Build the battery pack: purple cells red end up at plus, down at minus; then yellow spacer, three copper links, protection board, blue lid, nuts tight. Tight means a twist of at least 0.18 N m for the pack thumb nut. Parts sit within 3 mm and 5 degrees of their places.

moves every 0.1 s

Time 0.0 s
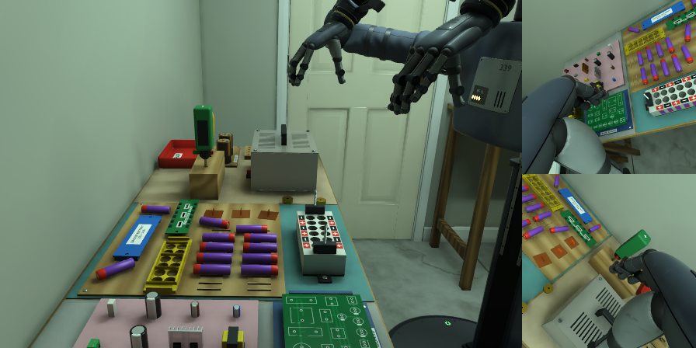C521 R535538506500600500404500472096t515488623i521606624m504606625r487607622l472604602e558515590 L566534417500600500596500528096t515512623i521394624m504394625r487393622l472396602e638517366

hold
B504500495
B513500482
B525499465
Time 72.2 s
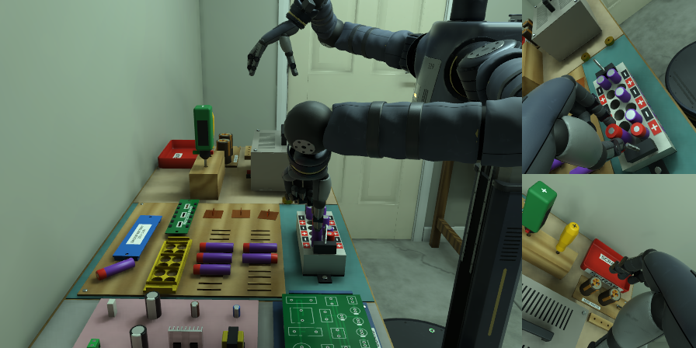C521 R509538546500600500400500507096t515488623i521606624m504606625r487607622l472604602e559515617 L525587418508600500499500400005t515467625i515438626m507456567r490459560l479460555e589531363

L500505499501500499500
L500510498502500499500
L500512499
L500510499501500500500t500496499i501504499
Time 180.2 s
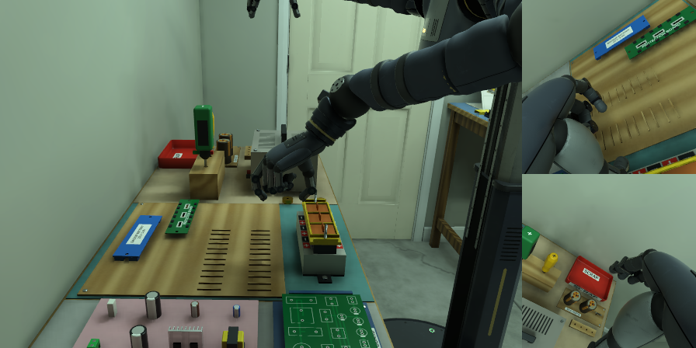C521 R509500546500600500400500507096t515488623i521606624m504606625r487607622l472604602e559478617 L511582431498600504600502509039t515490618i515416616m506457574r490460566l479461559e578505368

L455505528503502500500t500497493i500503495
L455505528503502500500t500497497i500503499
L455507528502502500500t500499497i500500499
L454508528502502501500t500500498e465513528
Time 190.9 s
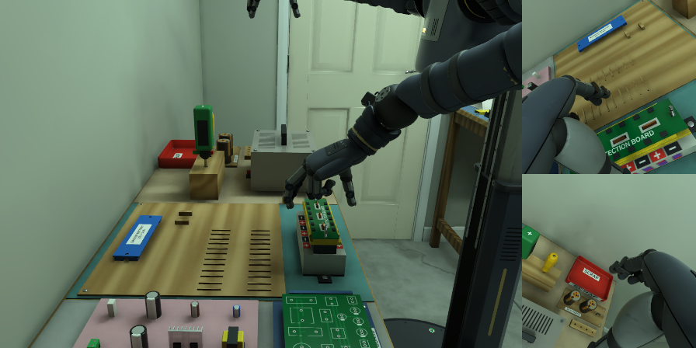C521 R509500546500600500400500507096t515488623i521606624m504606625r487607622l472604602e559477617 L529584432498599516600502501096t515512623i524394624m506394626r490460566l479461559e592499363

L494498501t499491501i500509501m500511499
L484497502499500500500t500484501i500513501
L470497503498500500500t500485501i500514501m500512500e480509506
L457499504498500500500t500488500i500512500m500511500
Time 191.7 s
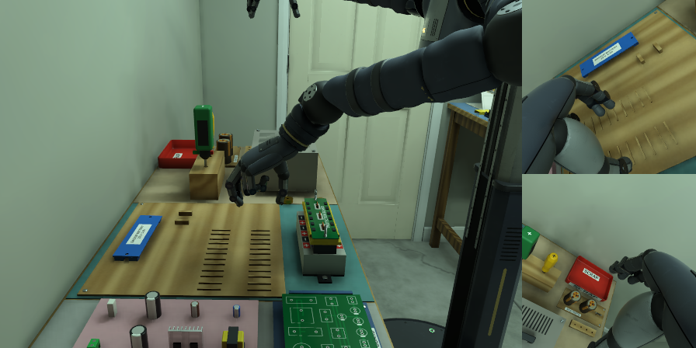C521 R509500546500600500400500507096t515488623i521606624m504606625r487607622l472604602e559478617 L497584436499599511600501499062t515490625i524413626m506414625r490460565l479461559e574509370

L451504505497500500500t500501500i500502500r500500502l500500501
L450505505t500497500i500501500m500502500r501500500e467509522
L450506506498501501500t500502500i500501500m501500500r500500501e466507525
L450507506497501501500
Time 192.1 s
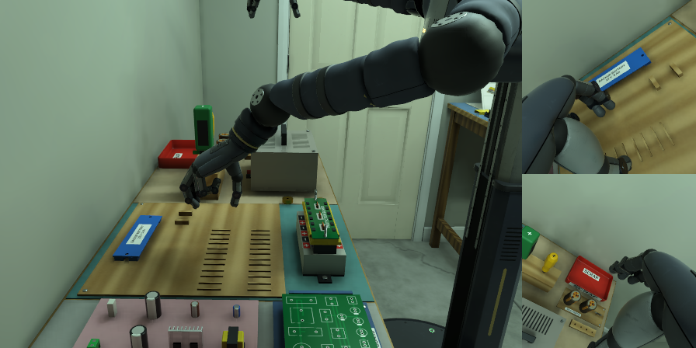C521 R509500546500600500400500507096t515488623i521606624m504606625r487607622l472604602e559478617 L476587438500600507600501498059t515489625i524414626m506415625r490460566l478461559e559513380

L450508505497501500500
L451508505497500500500
L451509505497500501500t500501500m499500500
L451512505497501501500
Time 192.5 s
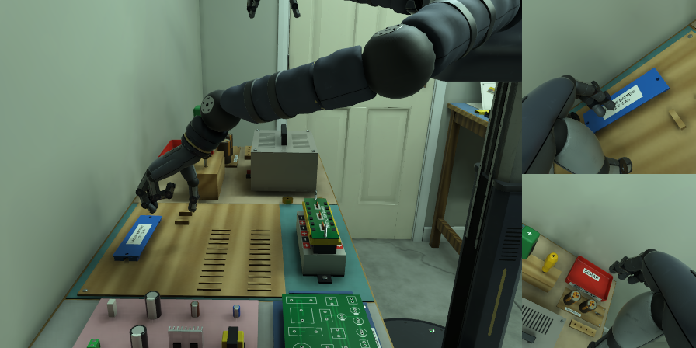C521 R509500546500600500400500507096t515488623i521606624m504606625r487607622l472604602e559478617 L454591440500600503600500497061t515491625i524415626m506415625r490460566l478461559e545516395

L455514505
L461516505498500501500
L473516503498500501500
L486513501498500501500
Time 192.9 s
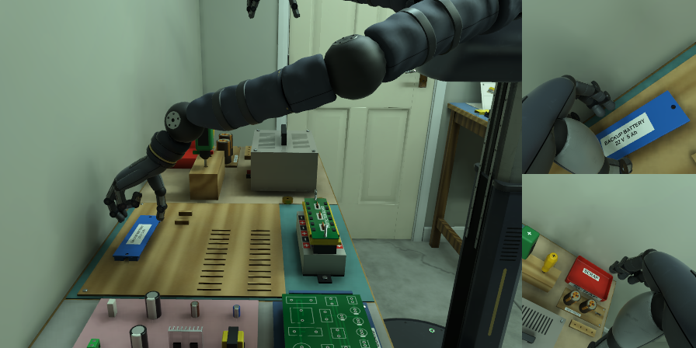C521 R508500546500600500400500507096t515488623i521606624m504606625r487607622l472604602e559478617 L440597442500600501600500496061t515491625i524415626m506415625r490460566l478461559e536520414

L495509499
hold
hold
hold
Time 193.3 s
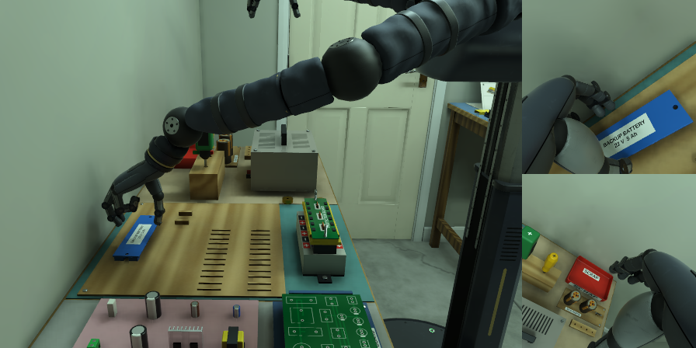C521 R509500545500600500400500507096t515488623i521606624m504606625r487607622l472604602e559478617 L439598441499600500600501497061t515491625i524415626m506415625r490460566l478461559e535522417

L500502500
L500508500
L500514500
L500515500
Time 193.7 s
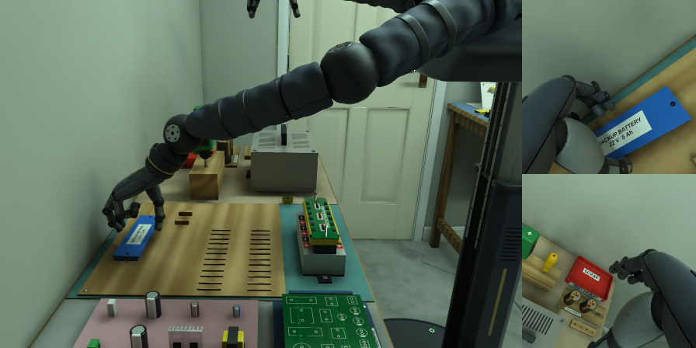C521 R509500546500600500400500507096t515488623i521606624m504606625r487607622l472604602e559478617 L439602441499600500600501497061t515491625i524415626m506415625r490460566l478461559e535523420

L500513499
L500510500
L500506500
hold
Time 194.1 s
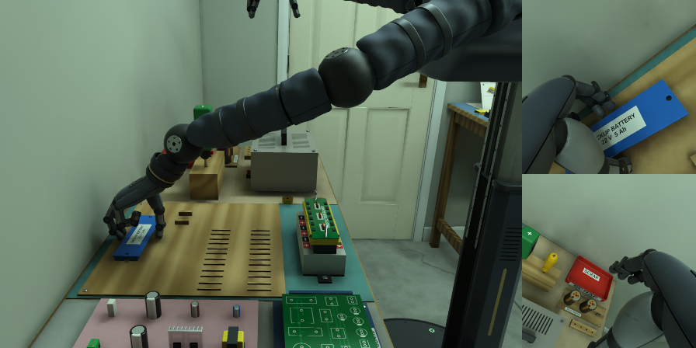C521 R509500546500600500400500507096t515488623i521606624m504606625r487607622l472604602e559478617 L439606441500600500600500497061t515491625i524415626m506415625r490460566l478461559e535526424

hold
L500500499t500496500i500504500m500504500
Lm500505500
Lt500496500i500504500
Lt500496500i500505500m500505500
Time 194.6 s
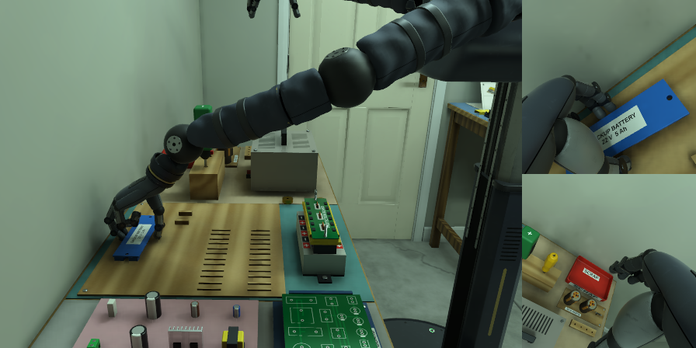C521 R509500546500600500400500507096t515488623i521606624m504606625r487607622l472604602e559478617 L439606441499600500600501497055t515489625i524418626m506419625r490460566l478461559e535526424

Lt500496500i500505500m500505500
Lt500496500i500505500m500505500
L500500500t500496500i500506500m500505500
Lt500501500i500506500m500499500
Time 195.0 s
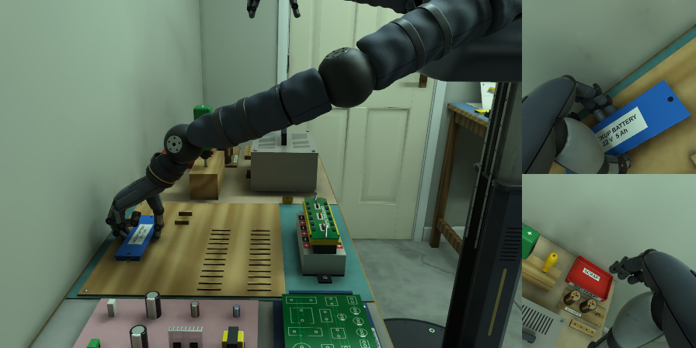C521 R509500546500600500400500507096t515488623i521606624m504606625r487607622l472604602e559478617 L439606441500600500600500497048t515486625i524424626m506424625r490460566l478461559e535526424

Lt500498500i500502500m500501500
Lt500492499i499502499m500502499r500500498l501500499
L500499500t501488499i499503499m500504499r500500497l501500497
L500493500t501490499
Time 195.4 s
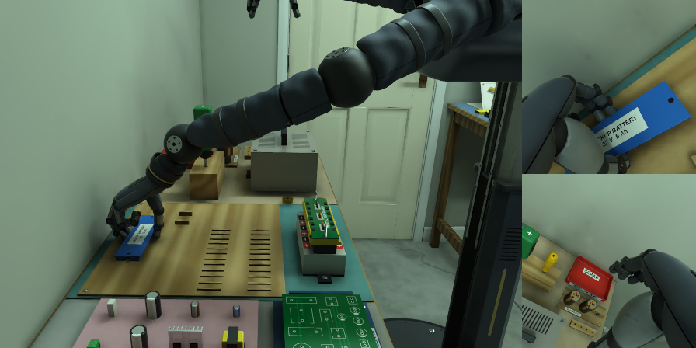C521 R509500546500600500400500507096t515488623i521606624m504606625r487607622l472604602e559478617 L439606441499600500600501497047t515486624i524424625m506424625r490460565l479461558e535526424

L502484500t501490499i500505499m500505499r500500497e499489483
L512477498r500500497l501499498e504483465
L524474497500500499500l501499498
L533474496r500500497l500500498
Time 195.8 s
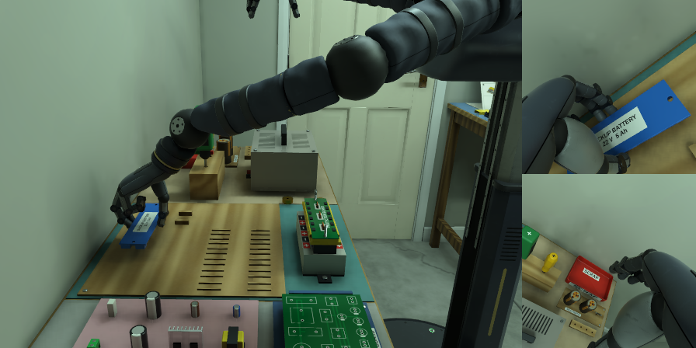C521 R508500546500600500400500507096t515488623i521606624m504606625r487607622l472604602e559477617 L443598441500600500600500497046t515485624i524425625m506424625r490460561l479460555e537520410

L542476495l500500498
L550479495500499500500r500499497l500500498
L553482495e530488457
L554485495r500499498l500499498e529487463
